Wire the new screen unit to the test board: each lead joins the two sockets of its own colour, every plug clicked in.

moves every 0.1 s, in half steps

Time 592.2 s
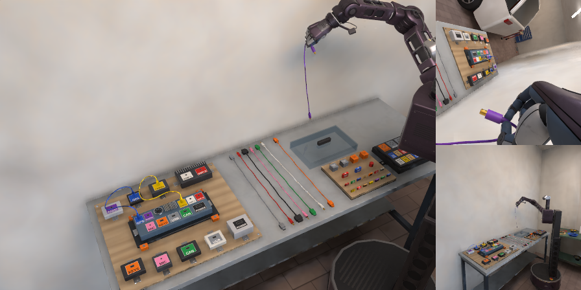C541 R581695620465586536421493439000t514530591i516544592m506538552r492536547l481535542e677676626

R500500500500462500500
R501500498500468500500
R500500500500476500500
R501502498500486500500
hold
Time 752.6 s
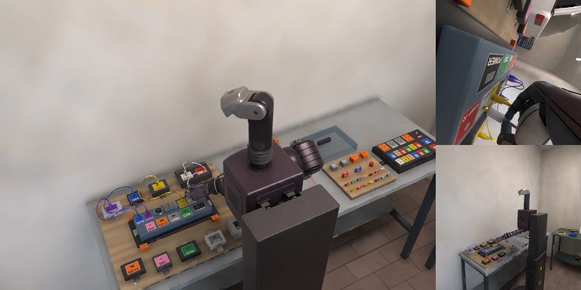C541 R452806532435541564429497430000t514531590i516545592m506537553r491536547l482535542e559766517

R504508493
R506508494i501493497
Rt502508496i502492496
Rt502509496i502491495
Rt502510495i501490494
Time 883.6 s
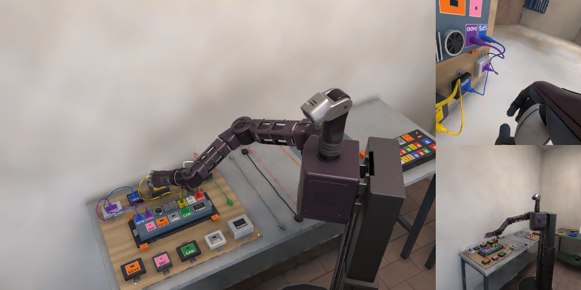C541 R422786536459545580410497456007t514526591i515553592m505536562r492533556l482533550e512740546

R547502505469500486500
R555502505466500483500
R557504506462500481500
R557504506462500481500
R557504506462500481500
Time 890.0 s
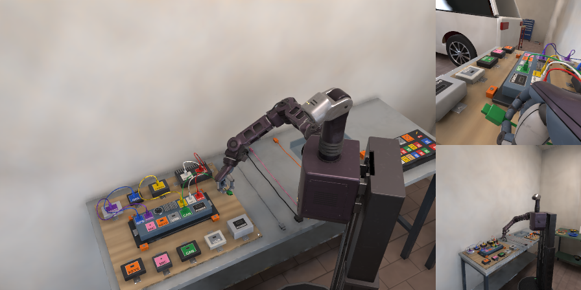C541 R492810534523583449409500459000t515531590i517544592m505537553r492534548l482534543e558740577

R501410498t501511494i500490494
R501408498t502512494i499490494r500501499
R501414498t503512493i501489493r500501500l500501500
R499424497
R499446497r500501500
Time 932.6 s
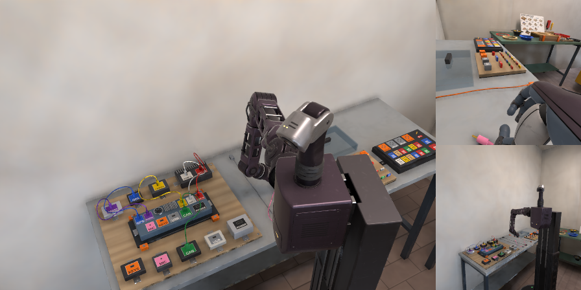C541 R544807548515583554597500474008t515525590i515554591m505536563r492534556l482533550e527707539

R497590501
R499570497
R501540496
R501514498
hold
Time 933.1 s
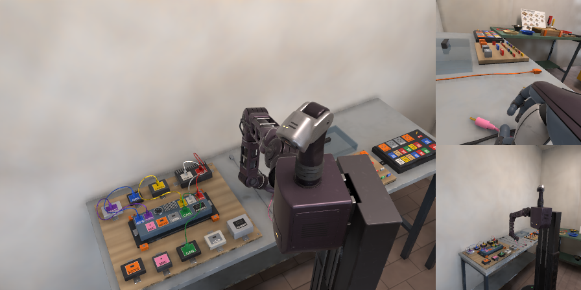C541 R544819549514583554597500474008t515525590i515554591m505536563r492534556l482533550e521720535

hold
R499500497
R500502500
R503516509
R508530521500502500500
R509536524
R508534521
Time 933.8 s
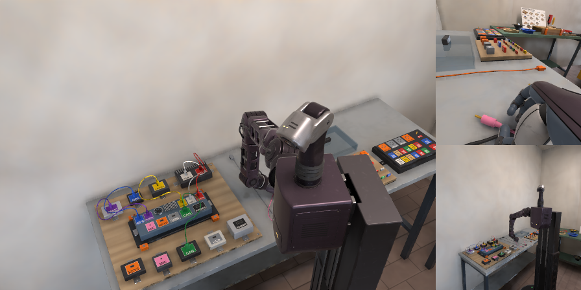C541 R545824552515583554596500473008t515525590i515554591m505536563r492534556l482533550e520724534

R506528514
R503520511
R501512504
Rt500499501
R501506503t500498502l500500501
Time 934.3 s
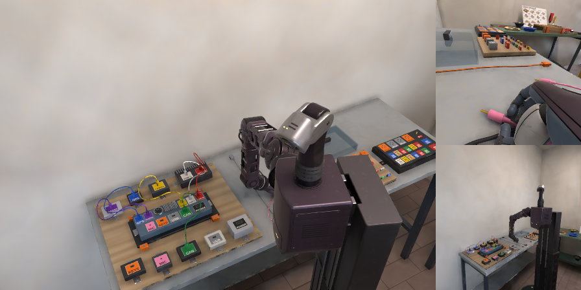C541 R545828554515583554596500473007t515526589i515554591m505536563r492534556l482533550e519728532

R501506503498500499500
Rt499498503
Rl500499500
hold
R501506503496500501500t499497504
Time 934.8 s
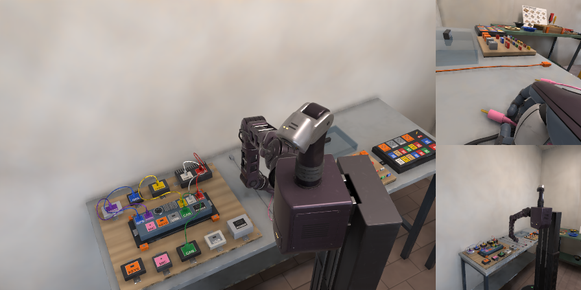C541 R545828554515583553596500473007t515526589i515554591m505536563r492534556l482532550e519728532

R501504503486500504500
R501504503477500505500t499496504l500501500
R501506503475500507500t499496504
R499506502480500504500
R499506502
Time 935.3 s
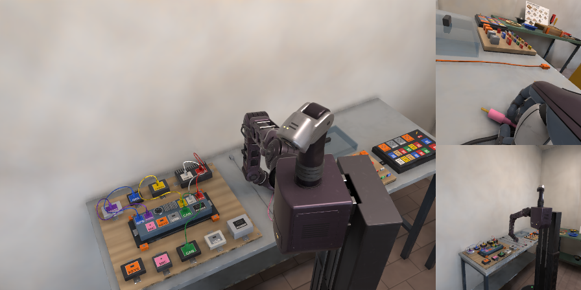C541 R546827554511591540596500473007t515525590i515554591m505536563r492534556l482533550e522724534

hold
hold
R499508502500500500500t500502502i500496500
Rt500503501
Ri500495500
Rt500497500i500495500
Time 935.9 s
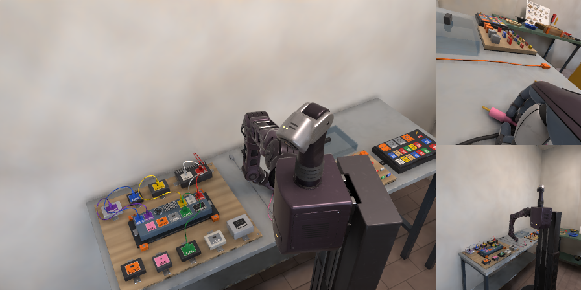C541 R545828554510591539596501473004t515527590i515551591m505536563r492534556l482533550e522724534

Rt500497501i501495500
Ri501495500
Ri501495500
Rt500498502i500496499
Ri500498499
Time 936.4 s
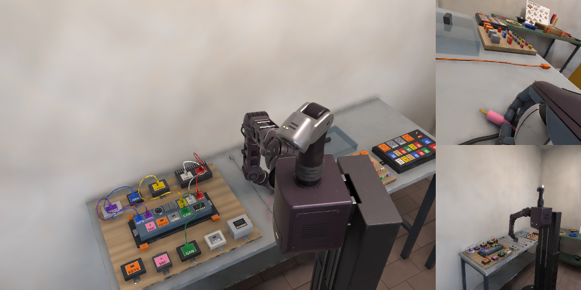C541 R545828554510591539596501473001t514526589i516543592m505536563r492534556l482533550e522724534

Rt501503501i501496498m500500499r500500499l500500499
Rt501508498i502493495m500500497r500500497l500500498
Rt501511497i502490493l501500498
Rt501511497i502489493m500500497l501500498
Rt501511496m500500497r500500498l501501498
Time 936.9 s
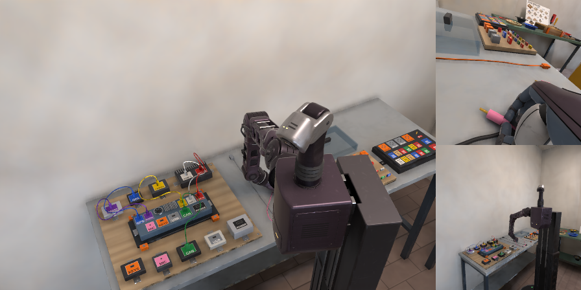C541 R545828554510592539596501473000t515528589i516542591m506536560r492534553l482533548e522724534

Rr500500498
Rt501512496i502488492m500500497r500500498l500500498
Rr500500498l500500498
hold
R503504499i502488491m500500498r500500498l500500498
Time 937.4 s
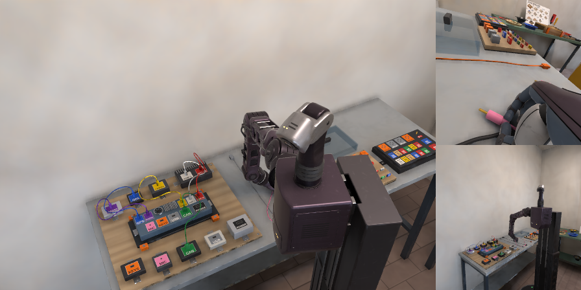C541 R545828554510592539596501473000t515528589i516542592m506536556r492534550l482534545e522724534

R503500499
R504496499
R503492499t501513494m500501499r500501499l500501499
R503488499
R501486498
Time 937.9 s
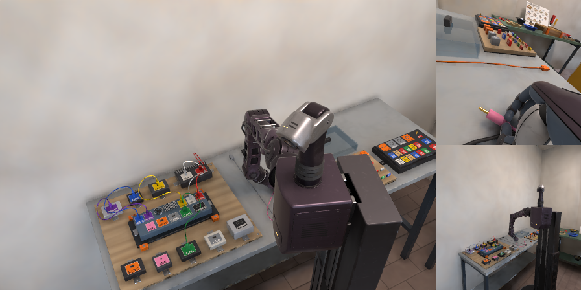C541 R546826555511592539596500473000t514528590i517541591m506537554r492535548l482535543e522722535

R499490497
Rt502513494i502488492m500501499r500501499
hold
hold
R506500508505502497500
R513502519511502497500
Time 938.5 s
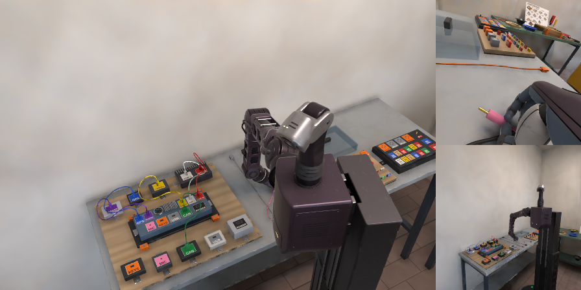C541 R546825555511591540596500473000t514528591i516541592m506538553r492535547l482535543e522721535

R517504524514502496500
R519504525516502495500
R518504523516504495500
R516504522516504497500
R513508517511502497500e490520491
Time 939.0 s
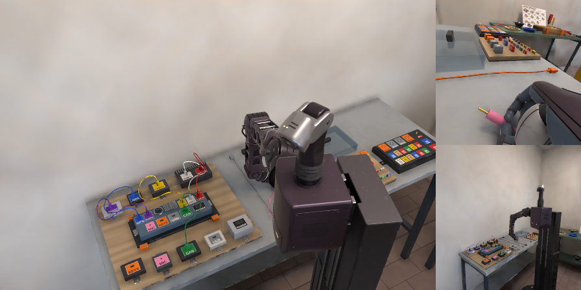C541 R550826562515585550596500470000t513528591i516541592m506538553r492535547l482535543e522725534

R509512511507500498500
R503514505504500499500
R502514501
R501510498
hold
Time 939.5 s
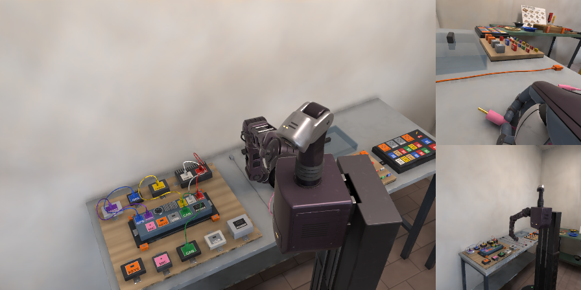C541 R552828563516583554595500470000t514528590i516541592m506538553r492535547l482535543e521729532

hold
R500502500
hold
hold
hold
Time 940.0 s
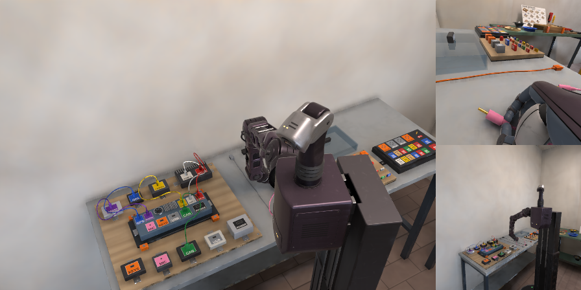C541 R552828564516583553595501470000t513528590i516541592m506538553r492535547l482535543e521729532

hold
R501500498
hold
hold
hold
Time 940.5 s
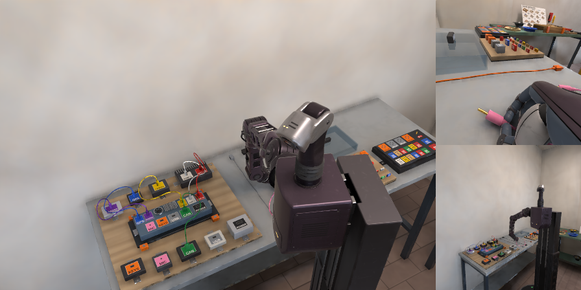C541 R552828564516583553595500470000t513528591i516541592m506538553r492535547l482535543e521729532

hold
hold
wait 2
Rt503514493i503488491r499501500
Rt502510495i501494494m500499502r500500501l500500501
Rt502503498i500504498m500499503r500499503l500499503
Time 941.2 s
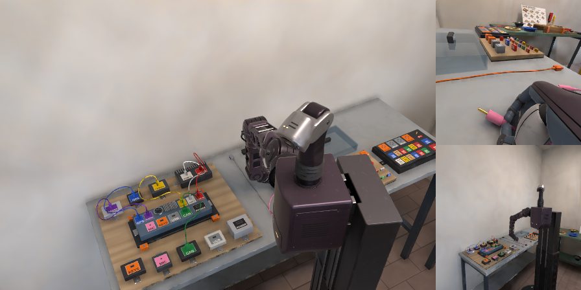C541 R552828564516583553595500470000t513528590i516541592m506538553r492536548l482535543e521729532

Rt501498500i498512500m500499508r500499505l500499504
Rt501496501i498512501m500500506r500499504l500499503
Ri498509501m500500505
Rt500498500i499503500m500500503r500500502l500500501
Rl500500501
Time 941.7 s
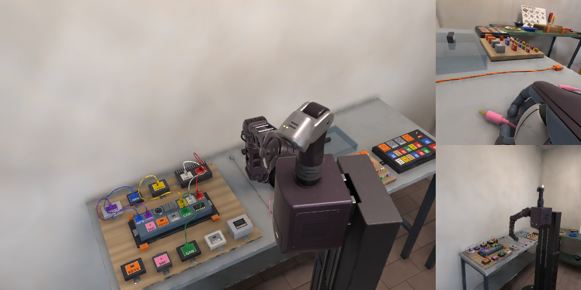C541 R552828564516583553595500470008t515525591i515554592m506537561r492534553l482533547e521729532

Rr500500502l500500501
Rl500500501
Rr500499502l501499502
hold
hold
R497504503500504500500
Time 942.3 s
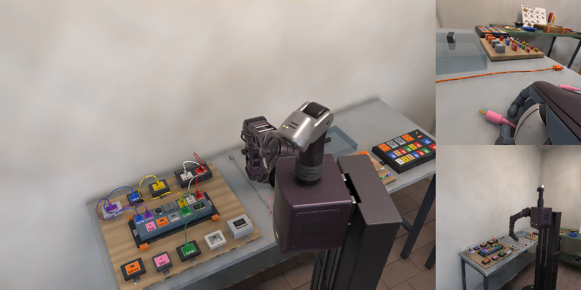C541 R552828564516583553595500470008t514525590i515554592m506537562r492533556l482532550e521729532

R496508505501508498500
R497508503
hold
hold
R497506501499500502500t500504499i501496499m500500499r500500498l500501499
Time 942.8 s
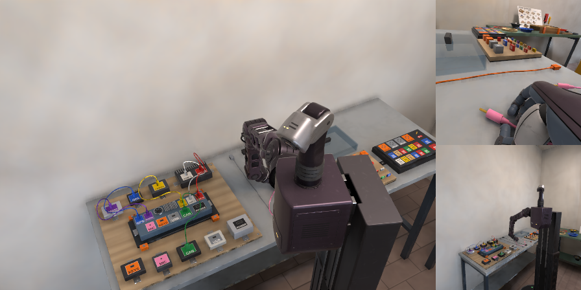C541 R552828564519583553594499467008t515525590i515554591m506537562r492533556l482532550e521730531

Rt501509497i502492497m500500497l500500498
Rt501511496i502490496r500500497
Rt501509497i501492497m500500497l501500498
Rm500500497r500500497l501501498
Rt501507497i501493497
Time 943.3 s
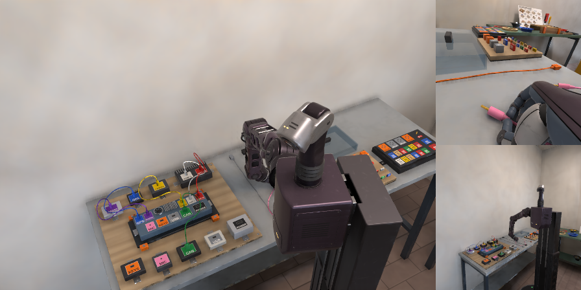C541 R552828564519583552594500467000t515533588i516548590m506537558r492534552l483533547e521730531

Rt501508496i502492496m500500497r500500498l500500498
Rt501508496i502491496r500500498l500500498
R498502499m500500498r500500498
R498498499t501509496i500490495m500500498r500500498l500500498
R498494499r500500498l500501498
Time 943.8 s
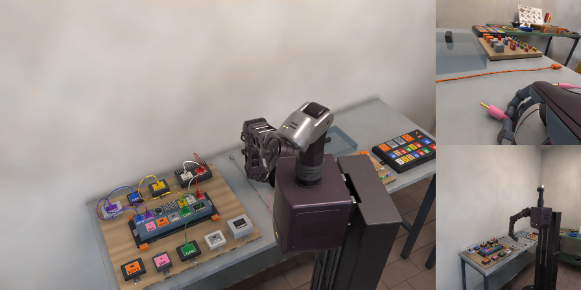C541 R551828565518583552594500467000t515533589i517548591m506537554r492534550l482534544e521730531

R499490497t501508497i500491496m500501498r500501498
R501488498t500504498i500494497
R501486498t500503499i500495498r500501499l500501499
Rt500504499r500501499
R499494497
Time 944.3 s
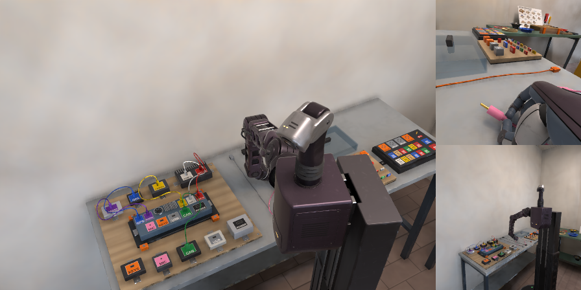C541 R551826565518583553594500467000t515533590i515547592m506538553r492535548l482535542e521727533

Rr500501499
hold
hold
R507502511497500501500
R514502521
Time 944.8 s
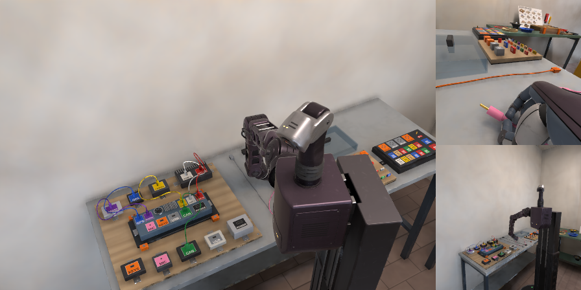C541 R552825566518584552594500467000t514533590i515547592m506538553r492536547l482535542e522727533

R519502527496500501500
R519502525496500501500
R516504522495500503500
R513506517
R508510509497500501500
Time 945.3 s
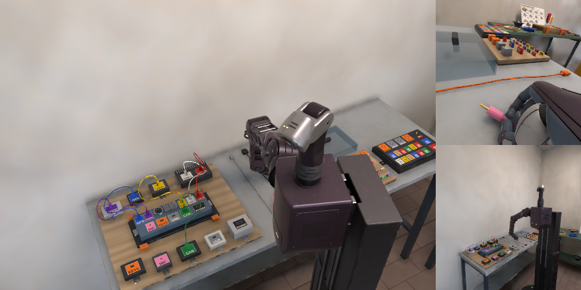C541 R556826571517586549594500467000t514533590i515547592m506538553r492536547l482535542e524729532

R503512503
R501510498
hold
Rt501506497i501494497
Rt501507496i501493496
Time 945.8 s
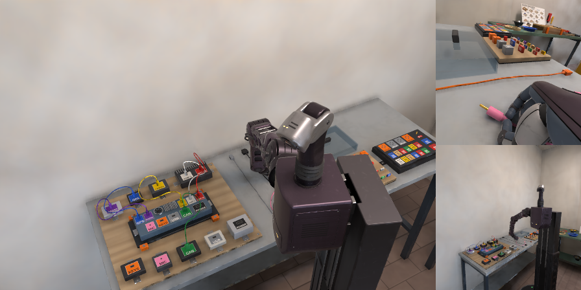C541 R556828572517586548594500467000t515533590i515547592m506538553r492536547l482535542e524731531

Rt501508496i502492496
Rt501507496i501493496m500500501r499500501l500500501
Rt500501498i500499498m500499504r500500503l501499503
Rt500495500i499505499m500500506r500498506l501498506
Rt500492501i499507500m499499508r500499504l500499504
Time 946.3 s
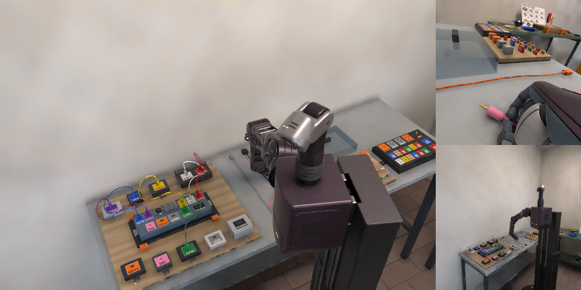C541 R556828572517586548594500467000t515531589i515549591m506537557r492534551l482534546e524731531

Rt500492501i499507501
Rt500493501i499505501m500499503r500500502l500500501
Rt500495501i500504501m500500501l500500501
Rl500500501
Rt499502499i500498499r500500502l501499502
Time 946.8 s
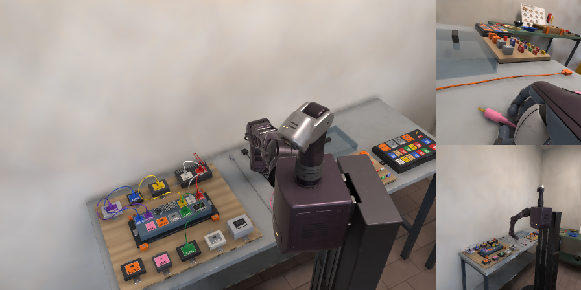C541 R556828572517586548594500467010t515523590i515555591m505536562r492534554l482534548e524731531

Rt500508497i501492497m500500498r500500499l501500500
Rt501513495i502488495m500500497r500500498l500500498
Rl500500498
Rt500495503i499506503m500500502r500500502l500500501
Rt499493503i498508504m500500502r500500502
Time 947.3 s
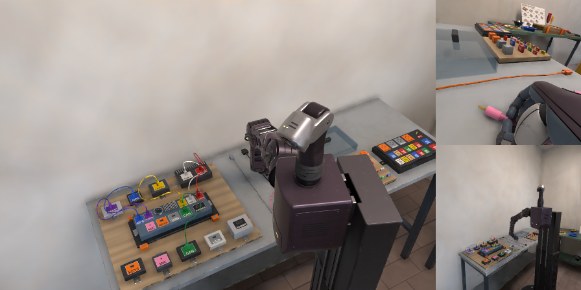C541 R556828572517586548594500467000t515531588i516548589m505536560r492534553l482533548e524731531

Rt499491503m500500502
R500500500t499496501m500500501r500500501l500500501
hold
Rt500499501
hold
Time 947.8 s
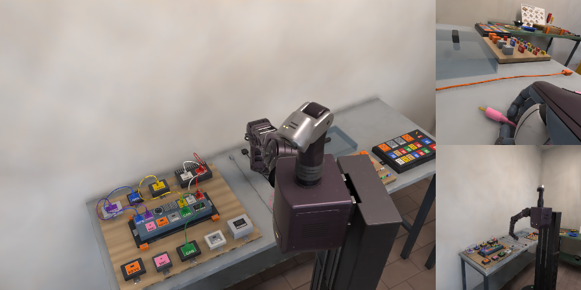C541 R556828572517586548594500467008t515524590i515554592m505536562r492534555l482533550e524731531

hold
Rt500500501
hold
hold
hold
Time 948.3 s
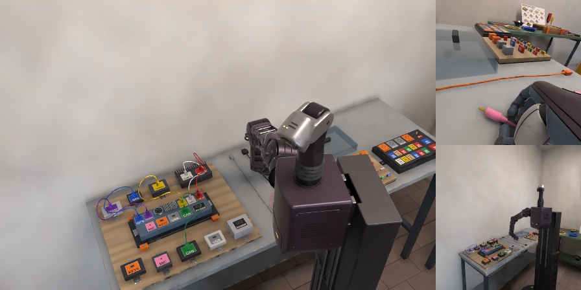C541 R556828572517586548594500467008t515525591i515554592m505536562r492534555l482533550e524731531

Rt499500500
R500502500
R501502504500504500500
R504502508500508500500
R504504508500508500500
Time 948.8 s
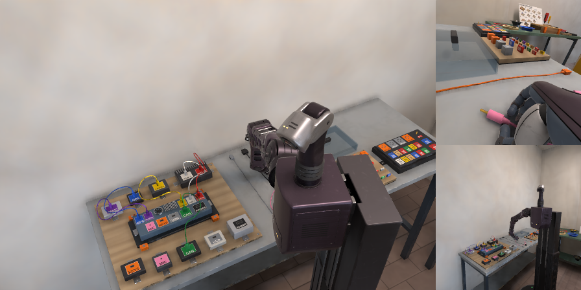C541 R557828573519586548593500463008t514525590i515554592m505536562r492534555l482533550e525732531

R503504505
R499504502500502500500
R500504500
hold
hold
